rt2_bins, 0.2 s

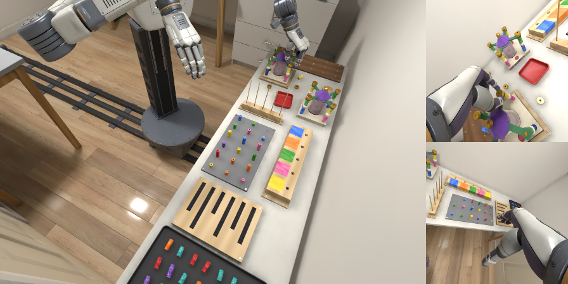R 503 -148 1089, 0 0 -100, 100 0 0, 96, tips 15 -12 123, 21 106 124, 4 106 125, -13 107 122, -28 104 102. L 551 341 918, 0 -1 -100, -97 -24 0, 7, tips 15 -32 124, 15 -62 125, 7 -45 63, -10 -43 56, -22 -42 51. Base. Camera 1014 -471 1517, -44 38 -81, 61 79 4

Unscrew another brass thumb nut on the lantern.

0 128 128 128 128 128 128 0 128 128 128 128 128 128 128 128 128 128 128 128 128 128 128 128 128 128 128 128 207 255 128 128 128 128 128 128 128 128 128 128 128 128 128 128 128 128 128 128
